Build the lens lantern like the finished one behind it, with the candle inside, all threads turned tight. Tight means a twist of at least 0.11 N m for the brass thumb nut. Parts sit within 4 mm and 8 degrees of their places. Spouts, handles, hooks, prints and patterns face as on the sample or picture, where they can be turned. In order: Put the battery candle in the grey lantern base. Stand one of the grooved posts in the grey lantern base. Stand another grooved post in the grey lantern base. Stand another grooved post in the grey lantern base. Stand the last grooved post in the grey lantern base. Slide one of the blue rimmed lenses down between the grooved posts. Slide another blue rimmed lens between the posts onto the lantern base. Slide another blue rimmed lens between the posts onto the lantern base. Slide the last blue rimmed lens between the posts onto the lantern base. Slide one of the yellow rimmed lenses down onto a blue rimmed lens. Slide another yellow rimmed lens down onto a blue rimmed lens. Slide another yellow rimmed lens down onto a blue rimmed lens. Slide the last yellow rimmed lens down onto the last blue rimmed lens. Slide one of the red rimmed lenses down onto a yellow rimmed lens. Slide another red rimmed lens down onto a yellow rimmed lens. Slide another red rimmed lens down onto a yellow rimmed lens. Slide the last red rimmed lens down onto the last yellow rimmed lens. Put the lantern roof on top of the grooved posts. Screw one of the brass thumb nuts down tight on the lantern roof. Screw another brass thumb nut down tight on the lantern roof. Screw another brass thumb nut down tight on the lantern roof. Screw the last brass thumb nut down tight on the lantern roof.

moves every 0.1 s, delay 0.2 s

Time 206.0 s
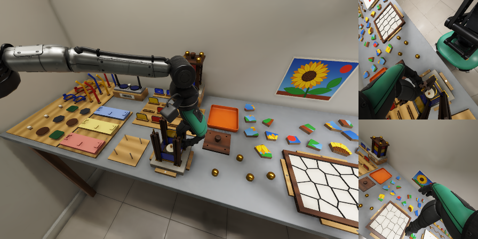C543 R602513296500600500513500599096t515488623i521606624m504606625r487607622l472604602e628526220 L499590317454588512414453520005t515466626i524446625m507445625r490458558l478459553e423520295 E509533

Lt500502500i500497500m500497500
Lt500505499i500494500m500494500r500500501l500500501
Lt500509499i500489500m500490500r500500503l500500502
Li500490500m500491500r500499504l501502505
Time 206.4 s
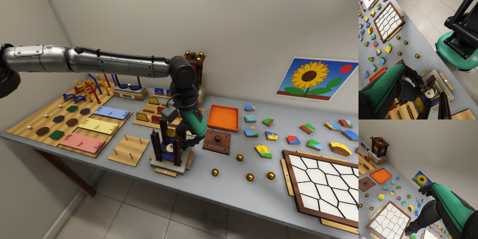C543 R602513296500600500513500599096t515488623i521606624m504606625r487607622l472604602e628526220 L499590317454588512414453520013t515469625i524441625m507440625r490458559l478459553e423520295 E509533

Lt500504500i500493500r500502505
Ll500500502
Lr500502503l500500502
Lr500500502
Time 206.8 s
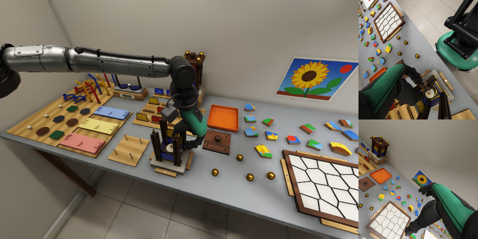C543 R602513296500600500513500599096t515488623i521606624m504606625r487607622l472604602e628526220 L499590317454588512414453520027t515474625i524432625m507433625r490460565l478460559e423520295 E509533

hold
L500498500r500500501
L500489500
L500477500
L500465500
L500458500e498483494
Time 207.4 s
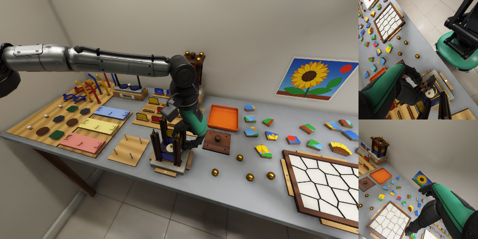C543 R602513296500600500513500599096t515488623i521606624m504606625r487607622l472604602e628526220 L499586316454588512414453520027t515474625i524432625m507433625r490460566l478461559e423518294 E509533

L500454500e501479493
L500454501
L499462504500497500500
L497470511500493498500
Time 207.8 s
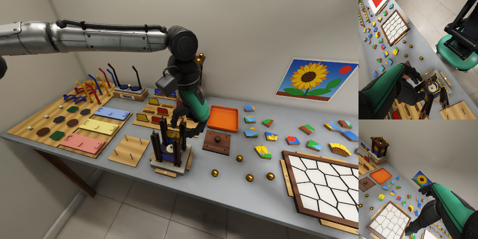C543 R602514296500600500513500599096t515488623i521606624m504606625r487607622l472604602e628526220 L499571317454588512414453520027t515474625i524432625m507433625r490460566l478461559e422512292 E509533

L490491524499484495500
L484509537499474492500
L477524546499468490500e480513497
L472528549501465489500
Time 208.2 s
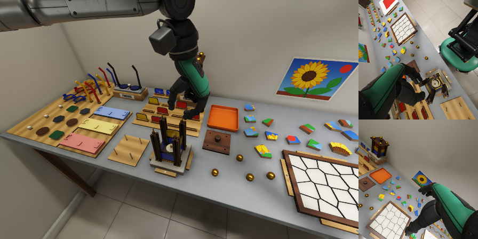C543 R602513296500600500513500599096t515488623i521606624m504606625r487607622l472604602e628526220 L496563325459591502409459502027t515474625i524432625m507433625r490460566l478461559e419512291 E509533

L467530548503464489500
L465531546504465489500
L462530543506466490500
L459530541507466490500e474514487
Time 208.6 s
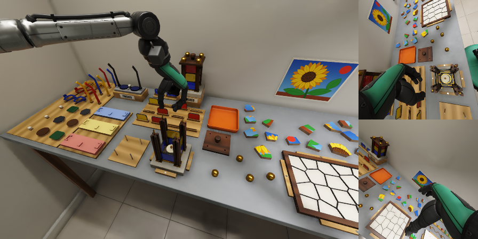C543 R602514296500600500513500599096t515488623i521606624m504606625r487607622l472604602e628526220 L486574341473596488412471462027t515474625i524432625m507433625r490460566l478461559e409519288 E509533

L456530537508465491500e476511486
L455529534509466492500e479509486
L454528530509467494500
L456527526509469495500
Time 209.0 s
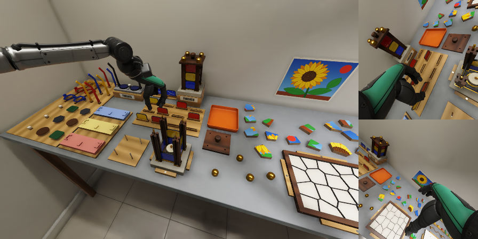C543 R602513296500600500513500599096t515488623i521606624m504606625r487607622l472604602e628526220 L467588359494599490443488419027t515474625i524432625m507433625r490460566l478461559e400524283 E509533

L467527517507477497500
L481522510505486498500
L492514504503494500500
hold
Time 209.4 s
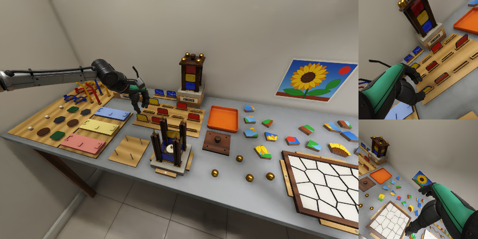C543 R602514296500600500513500599096t515488623i521606624m504606625r487607622l472604602e628526220 L454598367500600498471498404027t515474625i524432625m507433625r490460566l478461559e396528280 E509533

hold
hold
hold
hold
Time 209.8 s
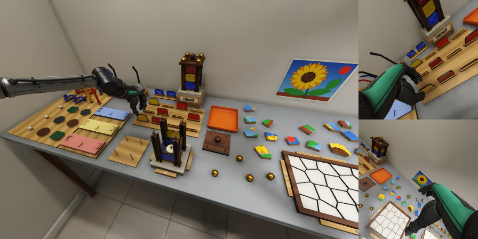C543 R602514296500600500513500599096t515488623i521606624m504606625r487607622l472604602e628526220 L453600368500600500475500403027t515474625i524432625m507433625r490460566l478461559e396529280 E509533

L501507500t500493500i500505500m500505500
L501513500
L501517500t500494500i500505500m500505500
L500514500t500494500i500505500m500506500e503501503
L500509500t500495500i500505500m500505500
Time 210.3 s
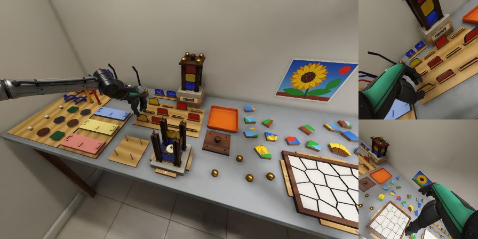C543 R602514296500600500513500599096t515488623i521606624m504606625r487607622l472604602e628526220 L453603368500600500474500403017t515469625i524436625m507437625r490460566l478461559e396530281 E509533

Lt500494500i500506500m500506500
Lt500494500i500506500m500506500
Lt500494500i500506500m500506500
Lt500498499i500506499m500501499
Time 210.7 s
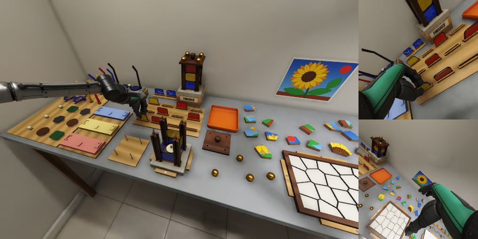C543 R602514296500600500513500599096t515488623i521606624m504606625r487607622l472604602e628526220 L453606368500600500474500403004t515462625i524443626m507443626r490460566l478461559e397530281 E509533

L500499500t501493497i499502498m499502498r500500499
L500490500t501488495i499503498m499504497r500500497l501500498
L500480500500499499500t502485495i498504498m499506498
L502474497501494499500r500500497l501500497
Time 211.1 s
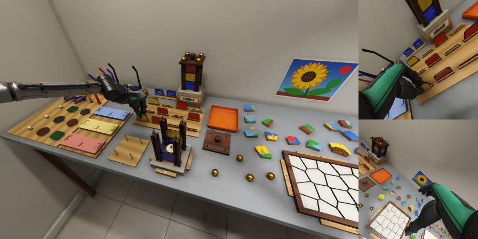C543 R602514296500600500513500599096t515488623i521606624m504606625r487607622l472604602e628526220 L453605368500600500474500403000t515460624i524445625m506445625r490460565l478461559e397529281 E509533

L506474493500487500500t501488496m500506497r500500497
L512471485500476500500i499506498r500500497l501500498
L517467478499465500500r500500497l500500498e510480505
L520463469500458500500e519475509
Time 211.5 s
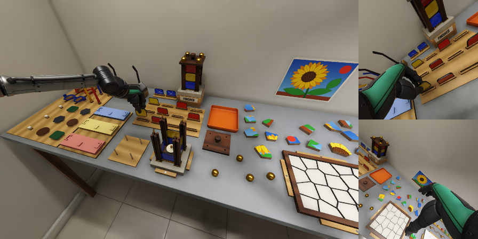C543 R602514296500600500513500599096t515488623i521606624m504606625r487607622l472604602e628526220 L455596366501600500487500401000t515460624i524445625m506445625r490460562l479460556e396526280 E509533

L522461463500456501500r500499497l500500498e525473512
L523463458499456501500e530475514
L524463456499458500500r500499498l500499498e534476514
L525466454499460500500e536477513
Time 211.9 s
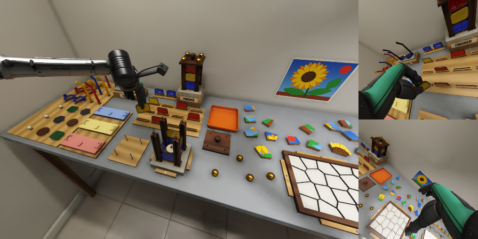C543 R602514296500600500513500599096t515488623i521606624m504606625r487607622l472604602e628526220 L464579351501600501549501413000t515460624i524445625m507445625r490459558l479460553e404516284 E509533

L526469452498463501500e539477511
L528470453498466501500r499499499l500499499e542469505
L527474456498469500500e543464498
L523482465499475500500e537466493
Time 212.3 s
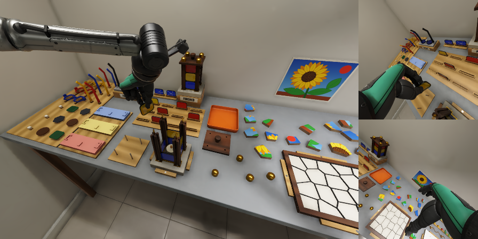C543 R602514296500600500513500599096t515488623i521606624m504606625r487607622l472604602e628526220 L473568335500600501583501444000t515460624i524445625m507445625r490459557l478459552e419506288 E509533

L516493474498482500500r500498499e530475493
L509506486498490500500e520486496
L504515494e513491497
L500513499499499500500
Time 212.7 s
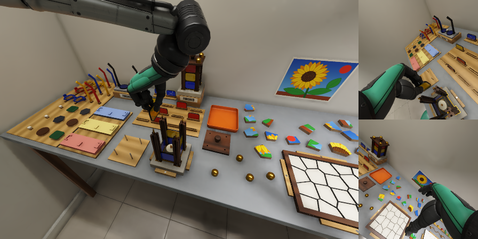C543 R602514296500600500513500599096t515488623i521606624m504606625r487607622l472604602e628526220 L481562322499600500596501472000t515460624i524445625m507445625r490457556l478459551e430495286 E509533

hold
L500500500
hold
hold
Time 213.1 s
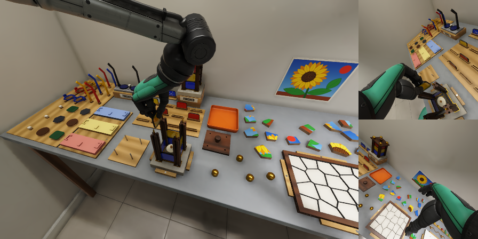C543 R602514296500600500513500599096t515488623i521606624m504606625r487607622l472604602e628526220 L482566322499600500597501474000t515460624i524445625m507445625r490457556l478459551e432494285 E509533

L500505499501501501500
L500509499501502501500
L500511499
L500510500
L500511500
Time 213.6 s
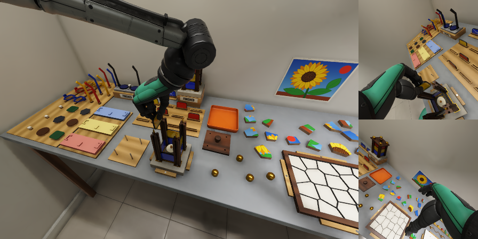C543 R602514296500600500513500599096t515488623i521606624m504606625r487607622l472604602e628526220 L482569321498600500596502473000t515460624i524445625m507445625r490457556l478459551e433495286 E509533

L500510500
L500507500
hold
hold
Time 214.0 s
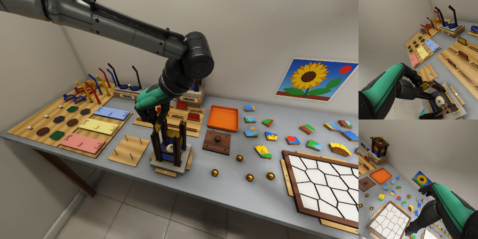C543 R602514296500600500513500599096t515488623i521606624m504606625r487607622l472604602e628526220 L482573321498600500596502473000t515460624i524445625m507445625r490457556l478459551e433497287 E509533

hold
L500507500499500498500t501490497m499505498
L499516500498500494500t501491497i499505498m499504498
L497522501495500483500t501492497i499504498e471512500
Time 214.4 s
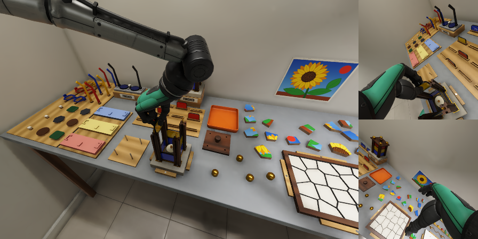C543 R602514296500600500513500599096t515488623i521606624m504606625r487607622l472604602e628526220 L482574322499600500596501473000t515460624i524445625m507445625r490457556l478459551e433497288 E509533

L494523502492500473500t501492498i499504499
L492523502491500468500i499503499r500501501
L493523501492500472500t501492498m500503499l501500501
L496522501495500482500r500501501
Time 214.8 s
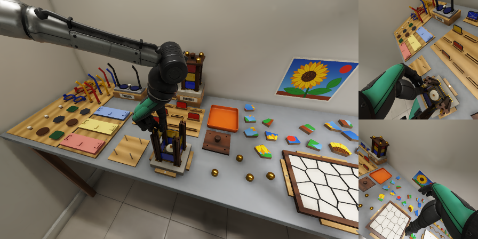C543 R602514296500600500513500599096t515488623i521606624m504606625r487607622l472604602e628526220 L482583322530595491591469474001t515461625i524445625m506446625r490457556l478459551e417505286 E509533

L499519500t500491497m500502500r500500501
L500512500i500501500r500500501
Ll500501501
hold
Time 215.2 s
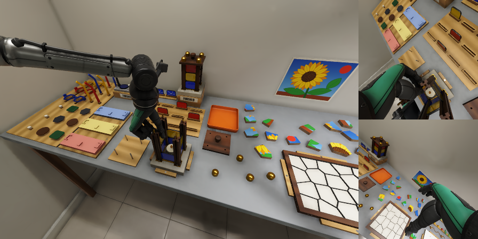C543 R602514296500600500513500599096t515488623i521606624m504606625r487607622l472604602e628526220 L481590322545589488585454476002t515463625i524445625m506445625r490458557l479459552e409511285 E509533

Lr500500501
hold
hold
Lt500495499m500501500
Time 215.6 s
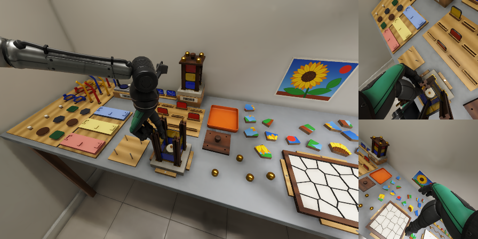C543 R602514296500600500513500599096t515488623i521606624m504606625r487607622l472604602e628526220 L481590322545589488585454476003t515463625i524445625m506445626r490458558l478460553e409511285 E509533

Lt501500500i500499500m500501500
Lt500501500m500499500
Lt500501500i500498500m500498500
Lt500501499i500497500m500497500
Lt500502499i500497500m500496500
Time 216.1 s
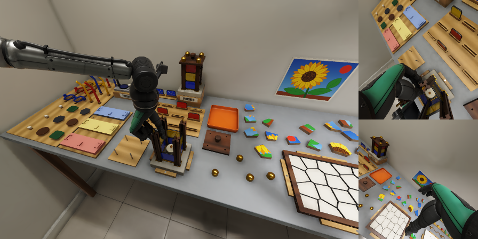C543 R602514296500600500513500599096t515488623i521606624m504606625r487607622l472604602e628526220 L481591322545589488585454476006t515465626i524444625m506444626r490458559l478460553e409511285 E509533

Lt500507499i500492500m500492500r500500502l500500502
Lt500510500i500489500m500489500r500500503l500501504
Lt500507500i500492500m500492500r500499503
Lr500500502l501501504
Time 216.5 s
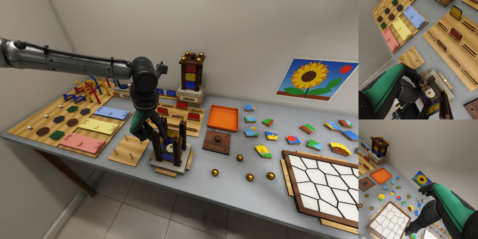C543 R602514296500600500513500599096t515488623i521606624m504606625r487607622l472604602e628526220 L481591322545589488585453476020t515471625i524436625m506436625r490458560l478460555e409511285 E509533

Lr500500502
hold
Lr500500502l500500501
Lr500501501
L500493500r500501501
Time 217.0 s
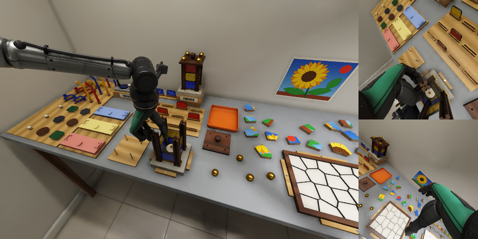C543 R602514296500600500513500599096t515488623i521606624m504606625r487607622l472604602e628526220 L481591322545589488585453476027t515474625i524432625m506432625r490458564l479461559e409511285 E509533

L500483500
L500470500r500501501e498488493
L500460500e499484491
L500456500r500501501
L500460500
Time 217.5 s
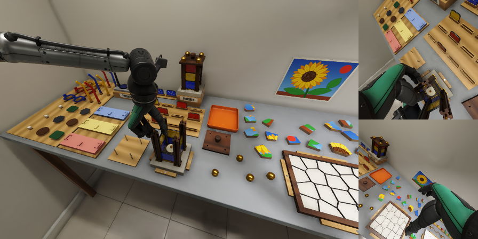C543 R602514296500600500513500599096t515488623i521606624m504606625r487607622l472604602e628526220 L481583322545589488585453476027t515474625i524432625m506432625r490459565l479461559e408507283 E509533

L498471506500503501500
L495487516500507502500
L491502529502513504500
L487512544503520506500e510506510
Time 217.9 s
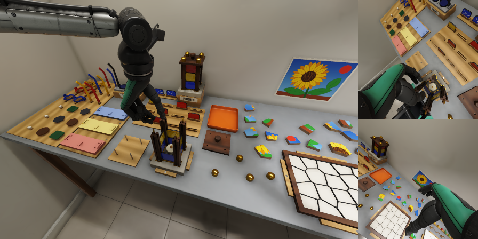C543 R602514296500600500513500599096t515488623i521606624m504606625r487607622l472604602e628526220 L480568325543589486584454472027t515474625i524432625m506432625r490460566l479461559e408504281 E509533

L484517555504525507500e514508513
L484518559506528508500e515510514
L485520560507530508500e515512514
L487521560508531507500
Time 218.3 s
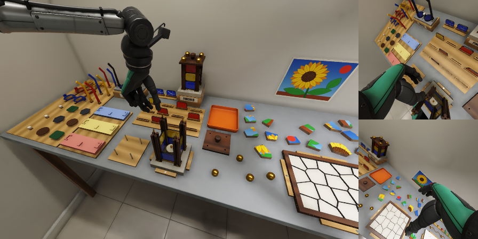C543 R602514296500600500513500599096t515488623i521606624m504606625r487607622l472604602e628526220 L475573341532592479577461449027t515474625i524432625m506432625r490460566l479461559e413508286 E509533

L488522560509532506500
L490522560511534506500
L490523560512536505500e511523512
L491525559513538503500e509526511
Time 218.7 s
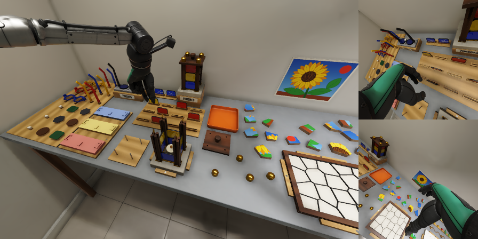C543 R602514296500600500513500599096t515488623i521606624m504606625r487607622l472604602e628526220 L468582368512597479545476414027t515474625i524432625m506432625r490460566l479461559e419515292 E509533

L491526556514538501500e507530510
L492526552514538500500
L492524541512532500500
L493524526509521499500
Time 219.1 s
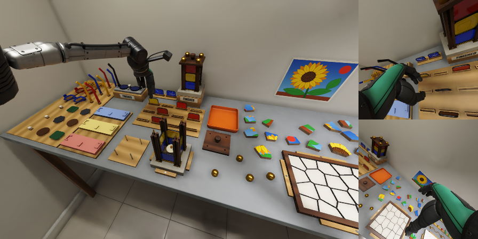C543 R602514296500600500513500599096t515488623i521606624m504606625r487607622l472604602e628526220 L464592391501600491495492400027t515474625i524432625m506432625r490460566l479461559e423527297 E509533

L497518513505511499500
L499509505
hold
hold
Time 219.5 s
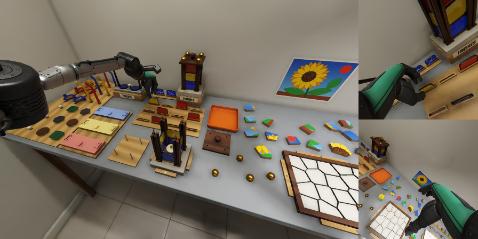C543 R602514296500600500513500599096t515488623i521606624m504606625r487607622l472604602e628526220 L462600399501600499475499403027t515474625i524432625m506432625r490460566l479461559e426536298 E509533

L500500500501500500500
hold
hold
hold
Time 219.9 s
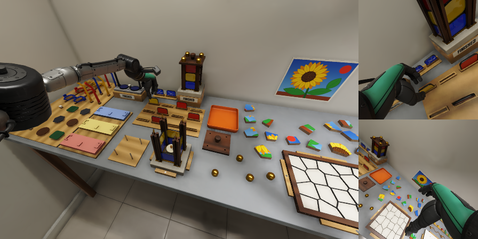C543 R602514296500600500513500599096t515488623i521606624m504606625r487607622l472604602e628526220 L462600399501600500475500403027t515474625i524432625m506432625r490460566l479461559e425536298 E509533

L501506500t500493500i500505500m500505500
L502512500
L502516500499501500500t500494500i500505500m500506500
L501513500t500494500i500505500m500506500
L500509499t500495500i500505500m500506500
